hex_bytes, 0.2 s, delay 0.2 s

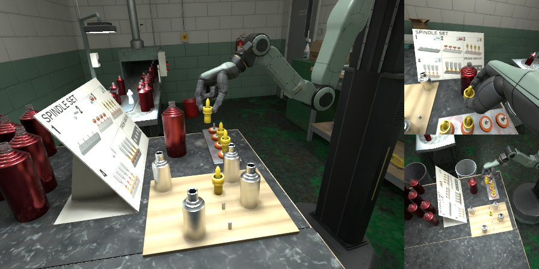R 11 225 721, -20 86 -47, -95 -5 32, 12, tips 21 35 148, 23 78 150, 8 54 76, -13 51 67. Base. Camera 391, -2 41 91, 100 4 0

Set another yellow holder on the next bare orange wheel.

67B7C382C8347B981BFFF800800800800800800800800800800800800800800800
